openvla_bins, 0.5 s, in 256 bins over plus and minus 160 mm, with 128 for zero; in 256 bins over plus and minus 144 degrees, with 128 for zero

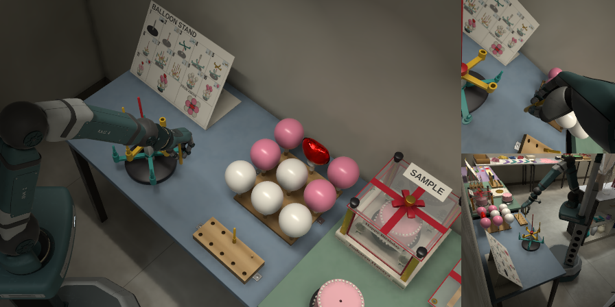R -151 2 1653, -1 61 79, 75 -52 41, 3, tips 16 37 123, 21 56 125, 5 55 125. Base. Camera 1597, 1 -58 -82

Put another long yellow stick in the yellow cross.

90 83 162 128 123 121 0 128 128 128 128 128 128 128 128 128 128 128 128
